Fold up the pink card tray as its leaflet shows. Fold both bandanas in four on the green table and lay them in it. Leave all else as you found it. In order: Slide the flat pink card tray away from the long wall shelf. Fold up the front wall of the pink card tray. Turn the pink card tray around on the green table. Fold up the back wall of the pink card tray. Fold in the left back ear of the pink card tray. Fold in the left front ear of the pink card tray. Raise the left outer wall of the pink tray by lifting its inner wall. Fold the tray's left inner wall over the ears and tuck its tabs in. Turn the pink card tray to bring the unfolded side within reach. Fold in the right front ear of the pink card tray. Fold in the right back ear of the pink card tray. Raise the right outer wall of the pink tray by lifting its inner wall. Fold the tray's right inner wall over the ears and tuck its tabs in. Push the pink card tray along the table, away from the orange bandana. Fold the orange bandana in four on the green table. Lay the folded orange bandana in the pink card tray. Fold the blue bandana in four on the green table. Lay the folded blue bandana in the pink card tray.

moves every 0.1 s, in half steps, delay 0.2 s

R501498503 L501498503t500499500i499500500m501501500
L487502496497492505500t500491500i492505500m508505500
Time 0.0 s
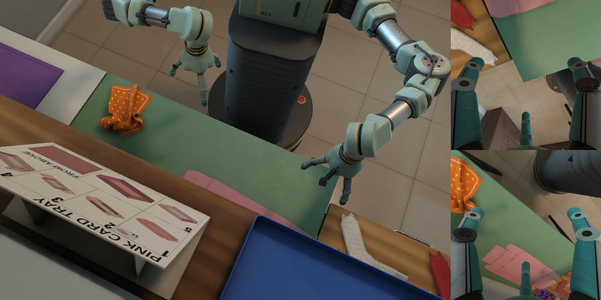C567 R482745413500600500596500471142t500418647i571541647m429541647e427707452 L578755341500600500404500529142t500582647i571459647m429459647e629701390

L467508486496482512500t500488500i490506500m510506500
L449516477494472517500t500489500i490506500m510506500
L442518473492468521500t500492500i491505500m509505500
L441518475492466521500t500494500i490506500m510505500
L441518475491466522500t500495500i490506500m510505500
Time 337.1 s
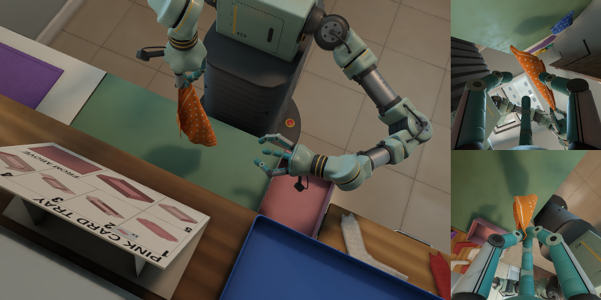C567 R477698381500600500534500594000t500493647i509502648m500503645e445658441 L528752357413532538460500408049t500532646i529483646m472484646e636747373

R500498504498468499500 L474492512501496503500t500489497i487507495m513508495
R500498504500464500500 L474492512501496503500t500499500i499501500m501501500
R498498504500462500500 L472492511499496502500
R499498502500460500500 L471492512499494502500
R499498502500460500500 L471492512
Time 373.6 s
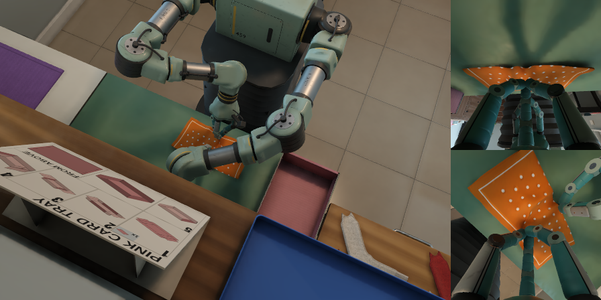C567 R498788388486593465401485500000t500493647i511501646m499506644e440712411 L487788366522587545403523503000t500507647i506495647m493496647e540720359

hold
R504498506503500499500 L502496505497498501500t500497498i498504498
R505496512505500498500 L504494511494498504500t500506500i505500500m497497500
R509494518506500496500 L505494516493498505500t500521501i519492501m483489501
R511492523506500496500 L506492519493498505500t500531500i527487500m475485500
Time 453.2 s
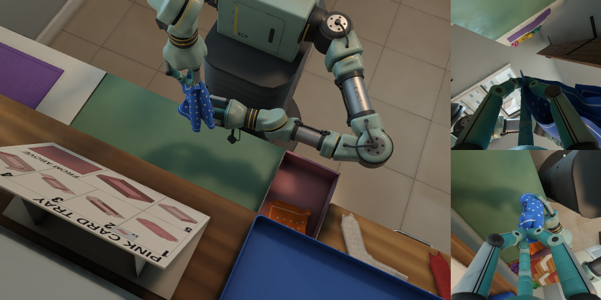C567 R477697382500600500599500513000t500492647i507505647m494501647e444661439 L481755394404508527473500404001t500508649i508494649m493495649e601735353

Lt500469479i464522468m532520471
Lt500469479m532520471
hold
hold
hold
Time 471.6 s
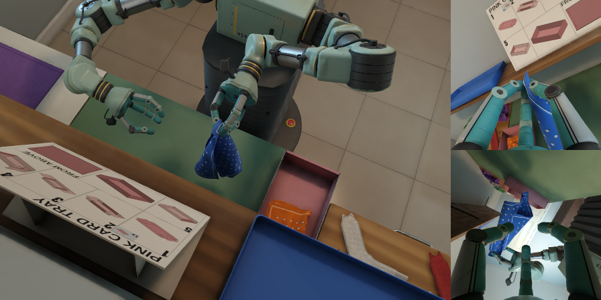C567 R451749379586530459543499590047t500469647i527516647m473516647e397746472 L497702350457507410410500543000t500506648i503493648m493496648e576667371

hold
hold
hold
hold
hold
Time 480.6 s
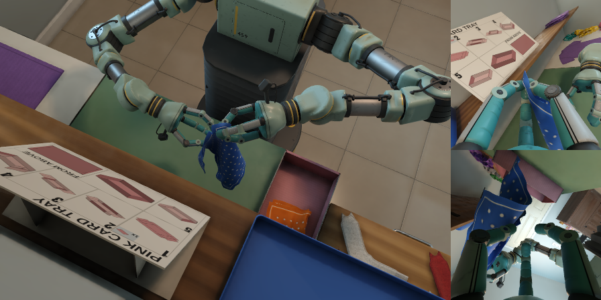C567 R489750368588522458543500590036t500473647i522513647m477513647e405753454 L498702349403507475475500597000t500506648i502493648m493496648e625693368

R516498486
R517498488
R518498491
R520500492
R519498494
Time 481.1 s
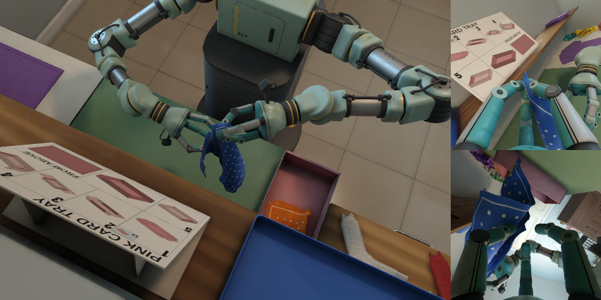C567 R492750364588522458543500590036t500473647i522513647m477513647e408753450 L498702349403507475475500597000t500506648i502493648m493496648e625693368

R517498493
R516498495
R515498496
hold
hold
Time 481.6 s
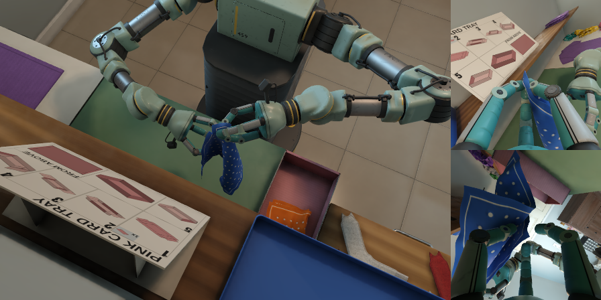C567 R496751362588522458543500590036t500473647i522513647m477513647e409753446 L498702349403507475475500597000t500506648i502493648m493496648e625693368

hold
hold
hold
hold
hold
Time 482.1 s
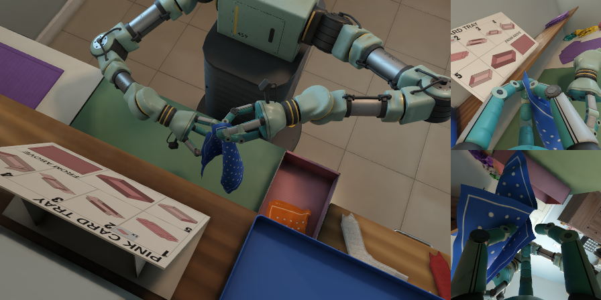C567 R497750362588522458543500590036t500473647i522513647m477513647e410753445 L498702349403507475475500597000t500506648i502493648m493496648e625693368

hold
hold
hold
hold
hold
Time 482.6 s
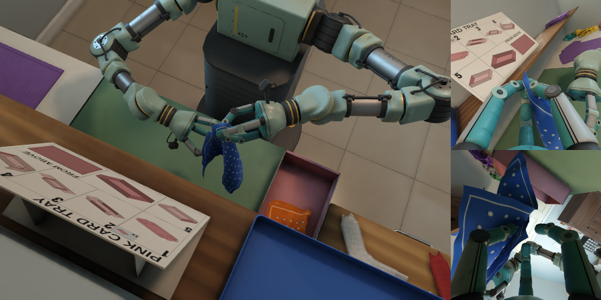C567 R497751362588522458543500590036t500473647i522513647m477513647e410753445 L498702349403507475475500597000t500506648i502493648m493496648e625693368

hold
hold
hold
hold
hold
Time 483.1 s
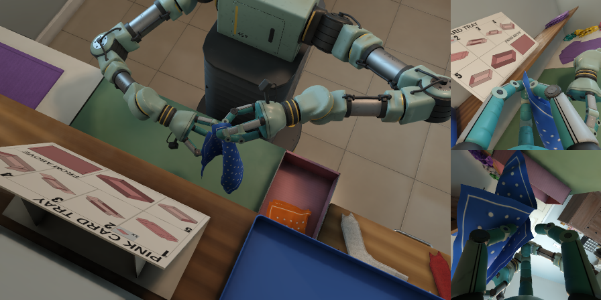C567 R497751362588522458543500590036t500473647i522513647m477513647e410753446 L498702349403507475475500597000t500506648i502493648m493496648e625693368

Rt500503500i497498500m503498500
Rt500505500i495497500m505497500
Rt500505500
Rt500505500i495497500m505497500
Rt500505500i495497500m505497500
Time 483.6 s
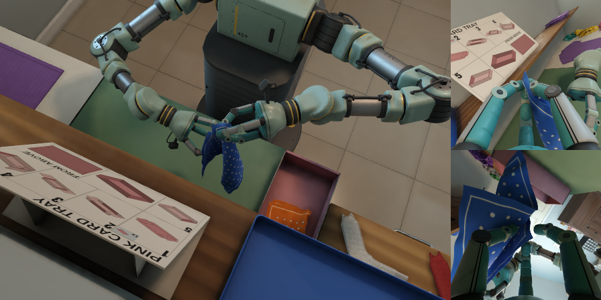C567 R497751362588522458543500590030t500477647i520511647m480512647e410753446 L498702349403507475475500597000t500506648i502493648m493496648e625693368

Rt500505500i495497500m505497500
Rt500505500i495497500m505497500
Rt500505500i495497500m505497500
Rt500505500i495497500m505497500
Rt500505500i495497499m505497499
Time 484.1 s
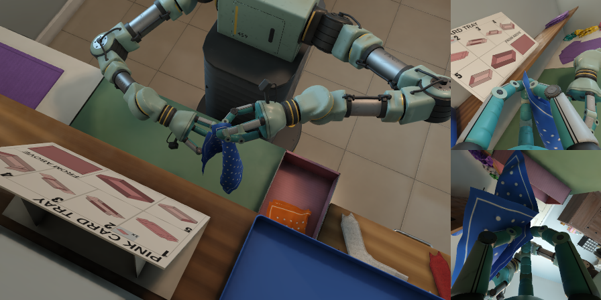C567 R497751362588522458543500590015t500484647i513508647m487508647e410753445 L498702349403507475475500597000t500506648i502493648m493496648e625693368

Rt500505500i495497499m506497499
Rt500505500i495497500m505497500
Rt500505500i496497500m504497500
Rt500506500i495497500m505497500
Rt500507499i494496499m506496499
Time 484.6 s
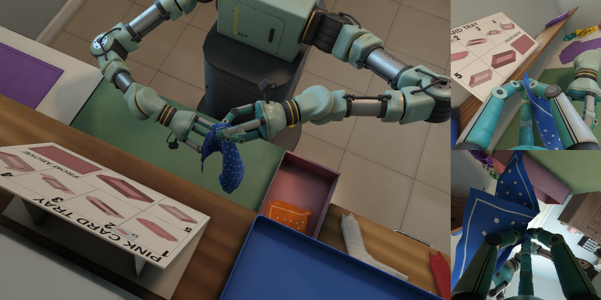C567 R497751362588522458543500590002t500490647i507504647m493504648e410753445 L498702349403507475475500597000t500506648i502493648m493496648e625693368

Rt500507497i493496496m507496496
Rt500518490i480488486m520488486
Rt500527483i469482474m531481474
Rt500530480i466479469m534479469
R499496502
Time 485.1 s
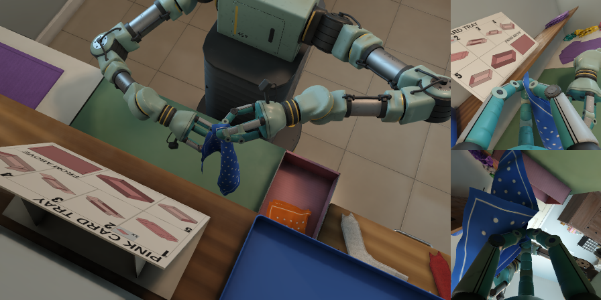C567 R497751362588522458543500590000t500492648i505504648m494505648e410753445 L498702349403507475475500597000t500506648i502493648m493496648e625693368

R498496499
Ri467480470
R497496501
R497496501
hold
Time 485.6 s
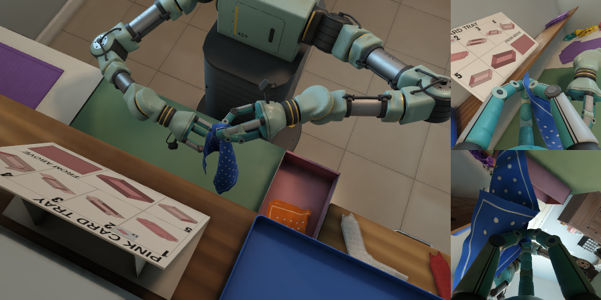C567 R497750362588522458543500590000t500492648i505504648m495505648e410753445 L498702349403507475475500597000t500506648i502493648m493496648e625693368

hold
hold
hold
hold
hold
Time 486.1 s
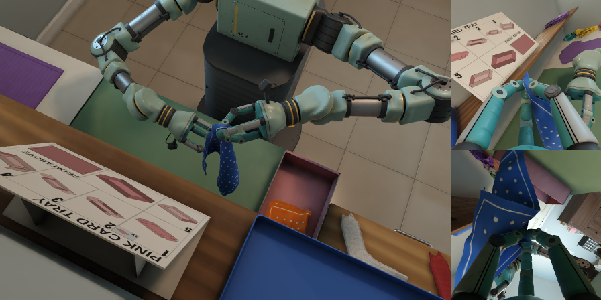C567 R496750361588522458543500590000t500492648i505504648m495505648e410753445 L498702349403507475475500597000t500506648i502493648m493496648e625693368

hold
hold
hold
hold
hold
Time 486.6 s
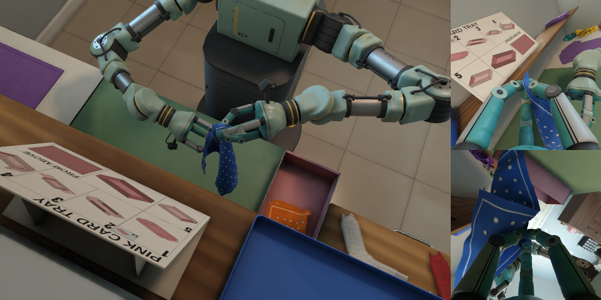C567 R496750361588522458543500590000t500492648i505504648m495505648e410753445 L498702349403507475475500597000t500506648i502493648m493496648e625693368

hold
hold
hold
hold
hold
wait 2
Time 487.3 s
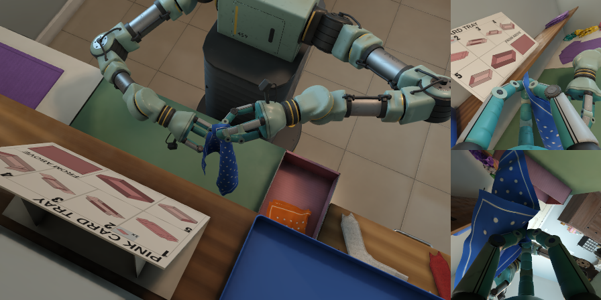C567 R496750361588522458543500590000t500492648i505504648m495505648e410753445 L498702349403507475475500597000t500506648i502493648m493496648e625693368

hold
hold
R493496505503500504500 L503496504507492499500e495480506
R487492509503500508500 L505496503514486498500
R483490512504500511500 L507494504519480498500e488458514
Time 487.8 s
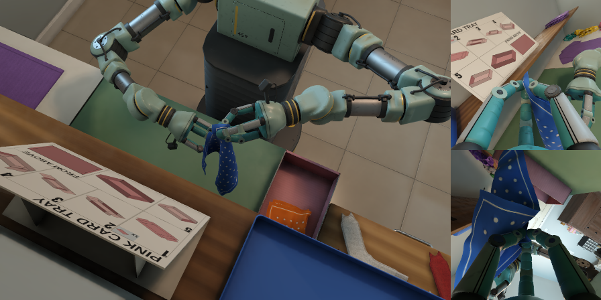C567 R496750361588522458543500590000t500492648i505504648m495505648e410753445 L498702349404507475474499597000t500506648i502493648m493496648e625693368

R483490512504500511500 L507496504519478498500e487458513
R481490511506500510500 L507496504520476496500e484458514
R481490511505500512500 L508496502521476497500e482460513
R479488510505500512500 L508496502523474498500e480460513
R481488511505500512500 L508496502523474498500e477462511
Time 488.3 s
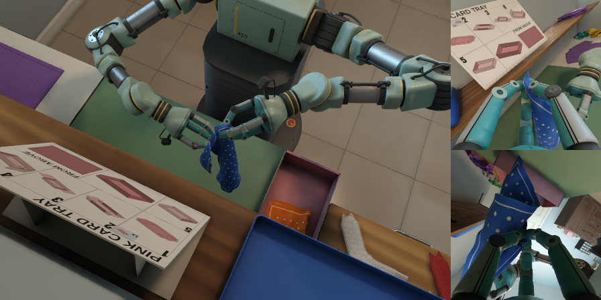C567 R492749363586531459543500590000t500492648i505504648m495505648e407748446 L500702349409513461459486590000t500506648i502493648m493496648e624685371

R481488511507500513500 L507498504524474496500e474462512
R479488512507500513500 L507498504524474496500
R479486512507500513500 L507498504524474496500
R479486512506500514500 L508498502524472496500
R481484511506500514500 L508498502524472496500
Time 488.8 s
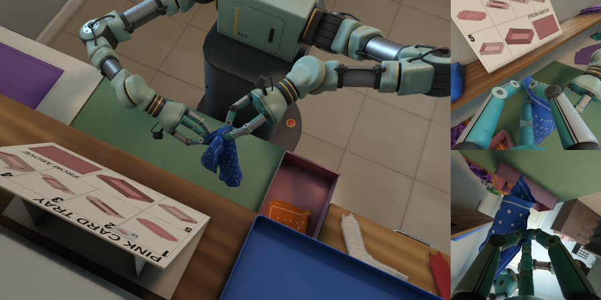C567 R487747365583541461543500590000t500492648i505504648m495505648e405740447 L502702348419523447442471576000t500506648i502493648m493497648e619676374

R479484510506500514500 L506500501526470497500
R479484510507500513500 L506502501526470497500e464460518
R479484510506500514500 L506502501526470497500e463472511
R479484510506500514500 L508502502527470496500e466478505
R480482508506500514500 L508502502529470496500i471524470e463476511
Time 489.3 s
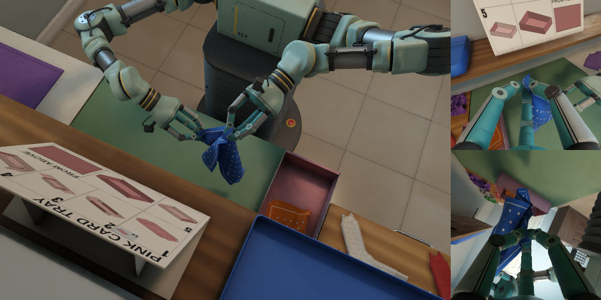C567 R482744367577552464543500590000t500492648i505504648m495505648e403731448 L504704348434538435425458551000t500506649i501492647m492498647e611664380

R482482509506500514500 L505504503528470498500e462476508
R482482509506500514500 L504506504526470497500e462480505
R483482512506500514500 L506506505527470496500
R484482514506500514500 L508508506529470496500
R487482518506500514500 L510508512529470496500
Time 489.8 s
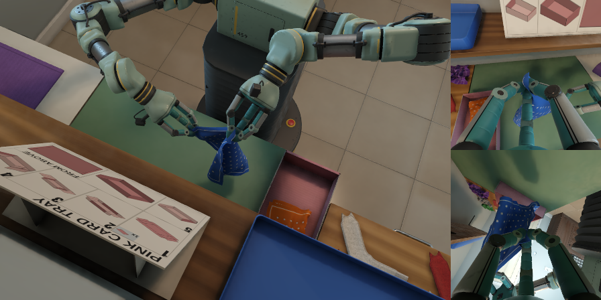C567 R477741369571561466543500590000t500492648i505504648m495505648e403724449 L505705348449552432416452525000t500507649i500493647m492498647e605659382

R488482519508500515500 L511510514528470498500e467482512
R493482523508500515500 L513510520526470497500e467490504
R494484526508500515500 L514514521527470496500m533516472
R496484530506498514500 L517516524529470496500
R499484533507498513500 L517516529529470496500e471490508
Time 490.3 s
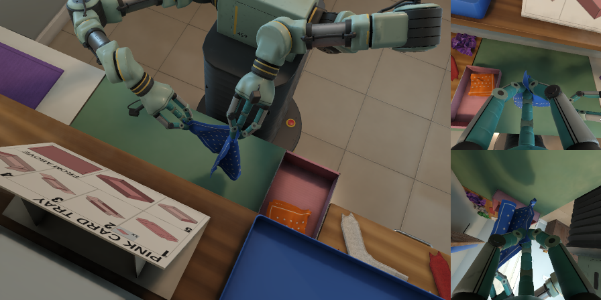C567 R474738373564571470543500590000t500492648i505504648m495505648e403716449 L508709351467568435413451494000t500507649i499493647m492499647e597654386

R502486537507500513500 L517516533528470498500e476496499
R504486538506500514500 L518516536526470497500e475496501
R504486538506500514500 L518518536526470497500
R506486541506500514500 L519520538526472497500e479496503
R508486542507500513500 L521520539526472497500i473523472e483502494
